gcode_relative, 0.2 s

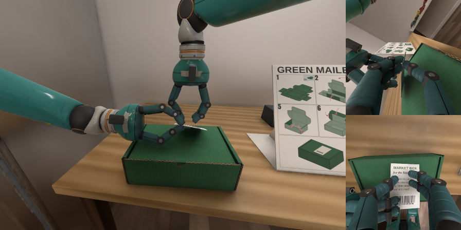R 526 14 132, 0 0 -100, 8 -100 0, 20, tips 0 -19 146, 12 18 147, -12 18 146. L 462 37 133, 5 -100 -2, -46 0 -89, 0, tips 0 6 145, 12 -6 146, -12 -8 147. Base. Head 8 23. Camera 200 13 271, 91 13 -39, 14 -99 0

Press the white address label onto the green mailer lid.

T1 G91 G1 X-0.1 Y0.2 Z-5.8 A0.0 B0.0 C0.0 S20.4
T2 G91 G1 X-0.3 Y0.2 Z-3.7 A0.0 B0.0 C0.0 S0.3
